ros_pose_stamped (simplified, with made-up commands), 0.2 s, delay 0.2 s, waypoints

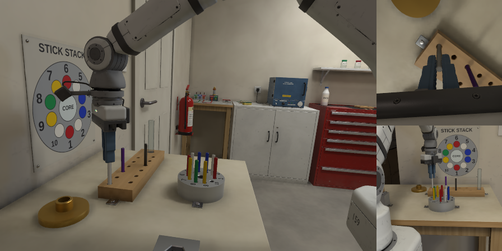R 700 0 99, 0 0 -100, 76 -65 0, 8. Camera 398 442 283, 25 -95 -20, -96 -26 5
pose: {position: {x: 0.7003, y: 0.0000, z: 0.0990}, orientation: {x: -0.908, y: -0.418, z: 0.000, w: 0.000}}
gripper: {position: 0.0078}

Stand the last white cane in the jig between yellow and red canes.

pose: {position: {x: 0.6903, y: -0.0030, z: 0.1761}, orientation: {x: -0.912, y: -0.411, z: 0.001, w: -0.002}}
gripper: {position: 0.0000}
